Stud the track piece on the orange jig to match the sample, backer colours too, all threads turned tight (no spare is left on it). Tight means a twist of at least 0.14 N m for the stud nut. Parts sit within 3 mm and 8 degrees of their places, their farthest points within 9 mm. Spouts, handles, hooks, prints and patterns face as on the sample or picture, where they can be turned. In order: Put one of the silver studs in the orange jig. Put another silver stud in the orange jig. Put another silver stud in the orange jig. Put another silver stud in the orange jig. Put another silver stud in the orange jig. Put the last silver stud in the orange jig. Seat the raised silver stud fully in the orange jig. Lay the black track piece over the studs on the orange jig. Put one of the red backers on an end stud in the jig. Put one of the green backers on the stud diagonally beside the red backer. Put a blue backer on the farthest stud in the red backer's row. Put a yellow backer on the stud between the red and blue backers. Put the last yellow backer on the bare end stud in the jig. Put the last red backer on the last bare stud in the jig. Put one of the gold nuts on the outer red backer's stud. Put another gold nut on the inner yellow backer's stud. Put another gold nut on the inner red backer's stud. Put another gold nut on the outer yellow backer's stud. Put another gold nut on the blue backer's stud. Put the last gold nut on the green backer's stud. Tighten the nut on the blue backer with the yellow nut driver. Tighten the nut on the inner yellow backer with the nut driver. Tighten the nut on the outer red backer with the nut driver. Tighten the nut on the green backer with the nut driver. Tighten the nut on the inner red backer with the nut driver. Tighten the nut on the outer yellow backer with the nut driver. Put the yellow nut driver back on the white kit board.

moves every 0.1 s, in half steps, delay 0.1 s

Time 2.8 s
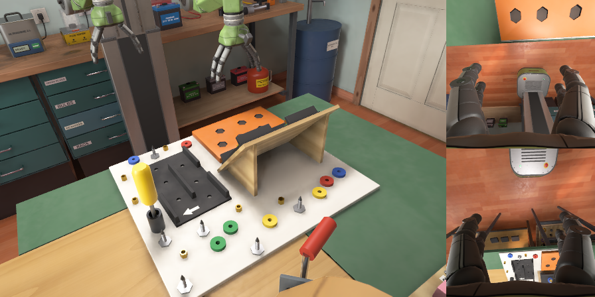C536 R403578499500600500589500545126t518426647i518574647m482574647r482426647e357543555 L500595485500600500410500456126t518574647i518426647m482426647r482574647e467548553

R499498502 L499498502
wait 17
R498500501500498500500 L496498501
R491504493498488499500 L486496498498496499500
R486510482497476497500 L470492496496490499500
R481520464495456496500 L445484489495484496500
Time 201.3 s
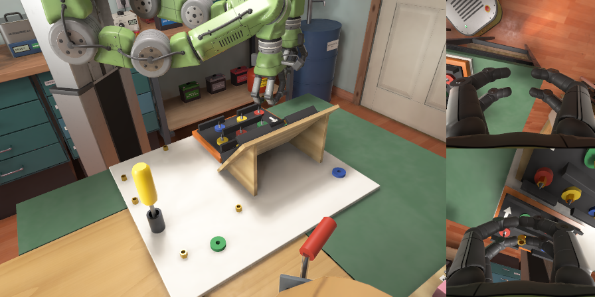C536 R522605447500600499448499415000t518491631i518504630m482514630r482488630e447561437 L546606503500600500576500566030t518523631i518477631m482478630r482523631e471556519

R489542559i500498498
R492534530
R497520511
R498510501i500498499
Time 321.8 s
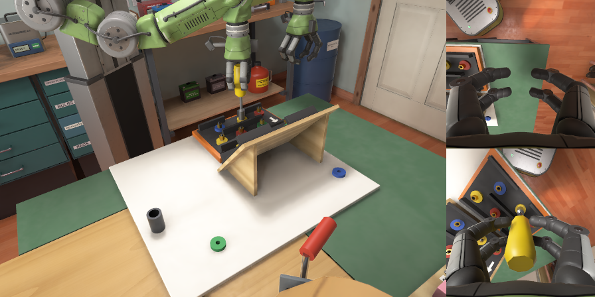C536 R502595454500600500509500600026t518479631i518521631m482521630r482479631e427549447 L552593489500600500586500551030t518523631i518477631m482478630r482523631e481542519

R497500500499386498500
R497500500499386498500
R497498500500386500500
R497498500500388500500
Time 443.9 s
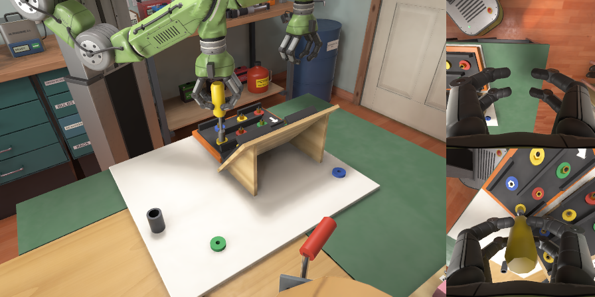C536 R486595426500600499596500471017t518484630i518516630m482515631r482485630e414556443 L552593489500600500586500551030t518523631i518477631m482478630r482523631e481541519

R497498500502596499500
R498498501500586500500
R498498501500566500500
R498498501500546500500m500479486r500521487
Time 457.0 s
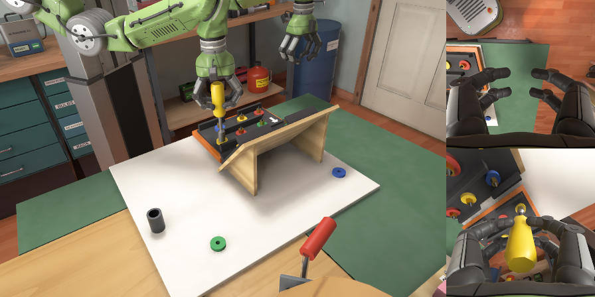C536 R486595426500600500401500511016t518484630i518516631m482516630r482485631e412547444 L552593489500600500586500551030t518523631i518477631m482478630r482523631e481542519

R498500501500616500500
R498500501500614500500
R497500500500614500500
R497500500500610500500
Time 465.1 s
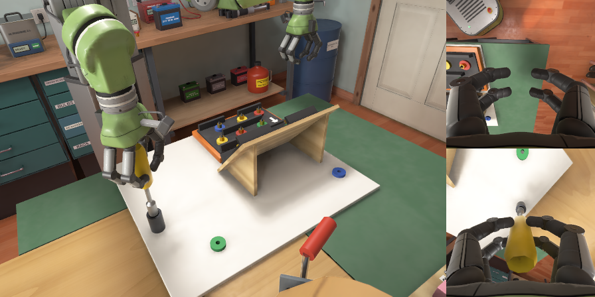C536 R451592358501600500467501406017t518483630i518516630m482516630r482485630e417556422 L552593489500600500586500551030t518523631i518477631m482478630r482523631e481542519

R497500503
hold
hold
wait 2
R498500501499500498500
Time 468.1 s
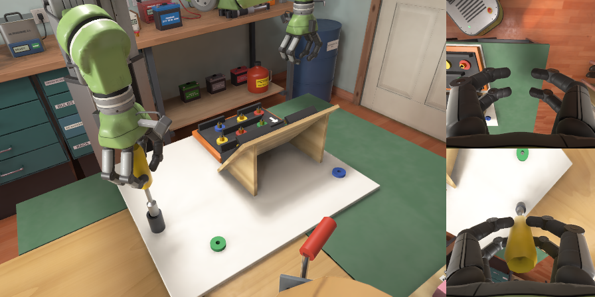C536 R450592357503600501467502406017t518483630i518516630m482515630r482485630e416556422 L552593489500600500586500551030t518523631i518477631m482478630r482523631e481542519

R499502506
R500506503
R498508501
R498508501
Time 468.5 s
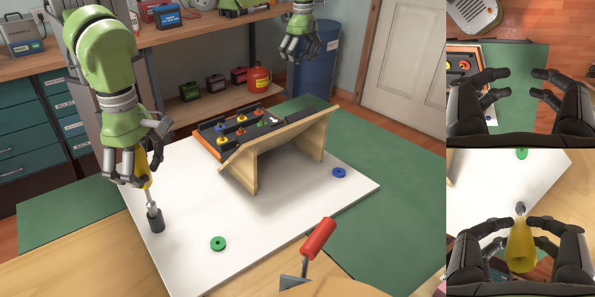C536 R450593358501600499467499406017t518483630i518516630m482515630r482485630e417557423 L552593489500600500586500551030t518523631i518477631m482478630r482523631e481542519

R498506501
hold
hold
hold
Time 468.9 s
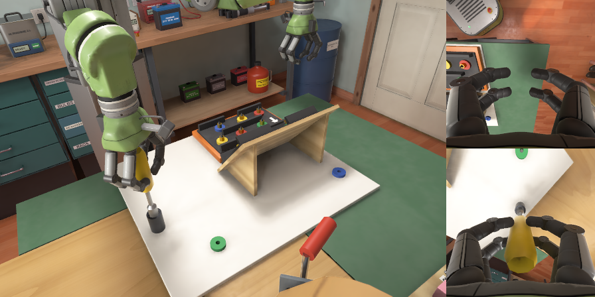C536 R450594357501600499467499406017t518483630i518516630m482515630r482485630e416558423 L552593489500600500586500551030t518523631i518477631m482478630r482523631e481542519

R498508504
R498518504
R497528503
R498532501
R498530501
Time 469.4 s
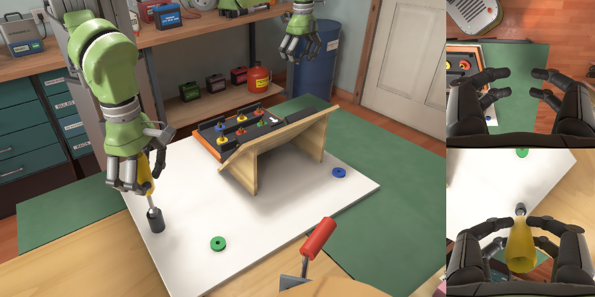C536 R450598358501600499467499406017t518483630i518516630m482515630r482485630e416560423 L552593489500600500586500551030t518523631i518477631m482478630r482523631e481542519

R498524501
R497514503
R497504503
R498502504
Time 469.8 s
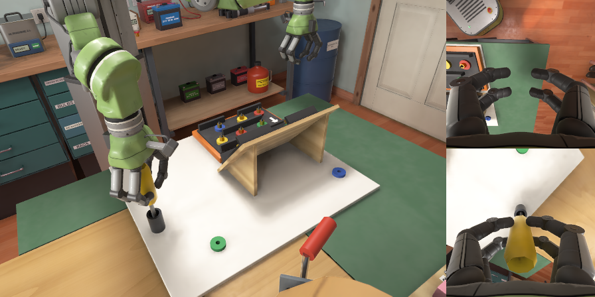C536 R450603357501600499467499406017t518483630i518516630m482515630r482485630e416562424 L552593489500600500586500551030t518523631i518477631m482478630r482523631e481542519

hold
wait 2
R498500501t500503498i500494497m500494497r500507496
Rt500500501i500499500m500499500r500501500
R497498503t500499500i500501500m500501500r500499500
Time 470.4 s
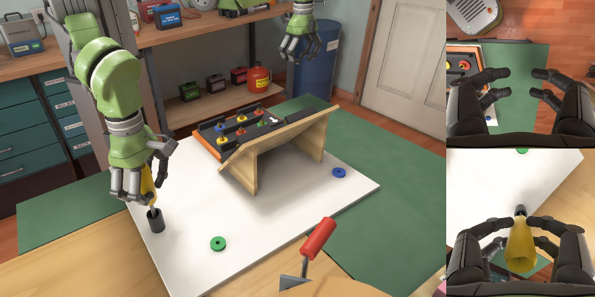C536 R450603358501600499467499406017t518483630i518516630m482515630r482485630e416563424 L552593489500600500586500551030t518523631i518477631m482478630r482523631e481542519

Rt500498500i500502500m500502500r500498500
Rt500497500i500503500m500503500r500497500
R498496501t500497500i500504500m500503500r500497500
R500484503t500492500i500509500m500509500r500491500
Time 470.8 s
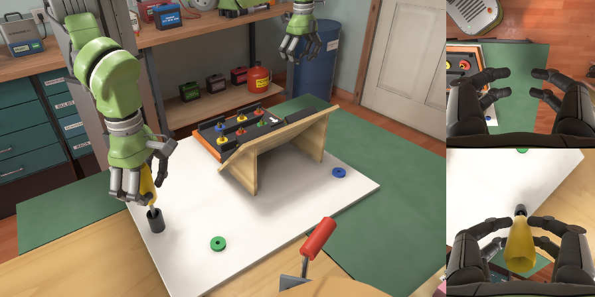C536 R450603358501600499467499406021t518481630i518518631m482517630r482482630e416563424 L552593489500600500586500551030t518523631i518477631m482478630r482523631e481542519

R500468503t500487502i500513500m500514500r500486500
R498444501i500512501m500513502r500487501
R498422501
R498410504i500504501r500496501
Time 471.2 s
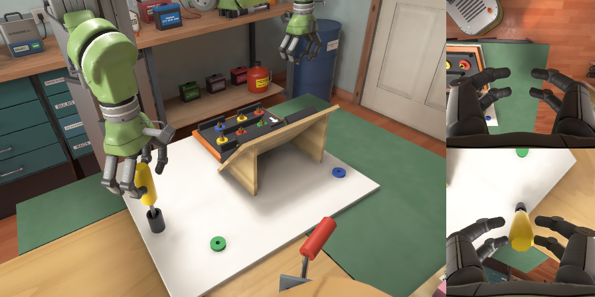C536 R450595358501600499467499406046t518468632i518531631m482530631r482470631e416560423 L552593489500600500586500551030t518523631i518477631m482478630r482523631e481542519

R498408510m500502500
R492422525
R488438539502500499500
R488458539
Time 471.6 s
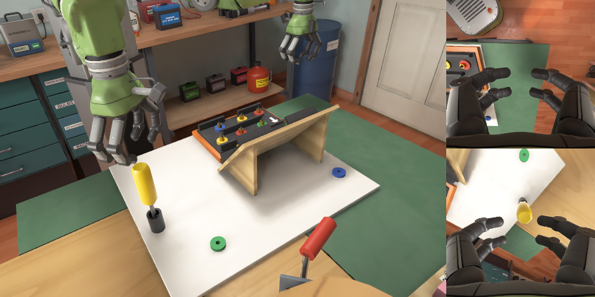C536 R449578361501600499467499406050t518467632i518533632m482533632r482467632e416546424 L552593489500600500586500551030t518523631i518477631m482478630r482523631e481542519

R492474528
R497488515
hold
R498500501
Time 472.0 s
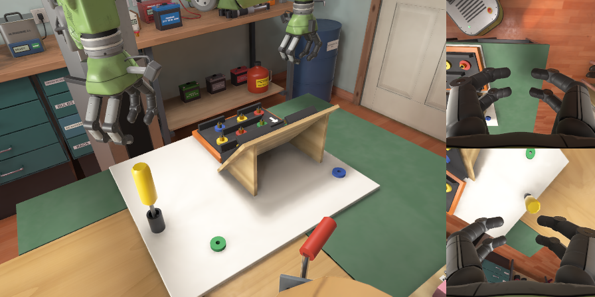C536 R448573366502600499467500406050t518467632i518533632m482533632r482467632e413540430 L552593489500600500586500551030t518523631i518477631m482478630r482523631e481542519

hold
hold
hold
hold
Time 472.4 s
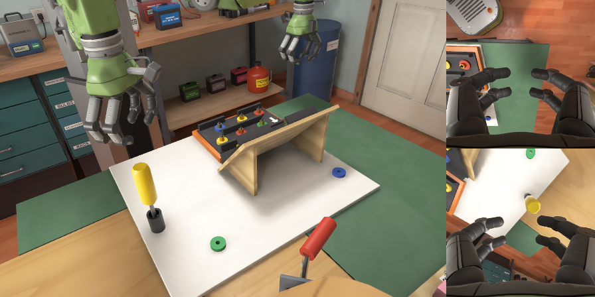C536 R448573366502600500467500406050t518467632i518533632m482533632r482467632e413540430 L552593489500600500586500551030t518523631i518477631m482478630r482523631e481542519

hold
hold
hold
hold
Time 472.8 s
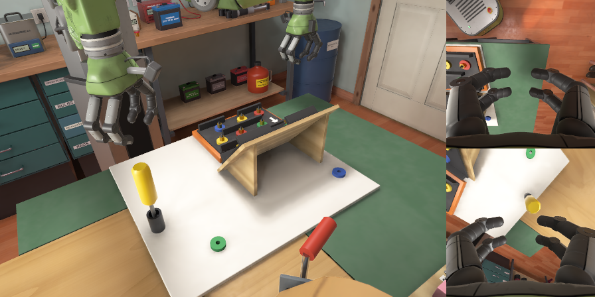C536 R448573366502600500467500406050t518467632i518533632m482533632r482467632e413540430 L552593489500600500586500551030t518523631i518477631m482478630r482523631e481542519

hold
hold
hold
hold
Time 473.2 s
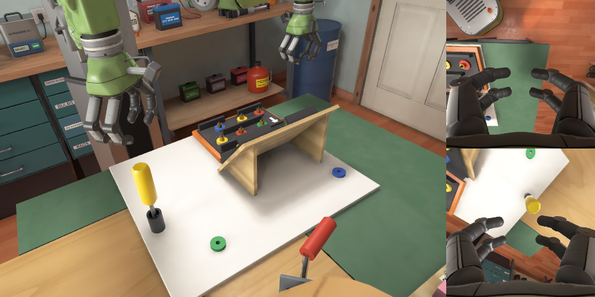C536 R448573366502600500467500406050t518467632i518533632m482533632r482467632e413540430 L552593489500600500586500551030t518523631i518477631m482478630r482523631e481542519

done
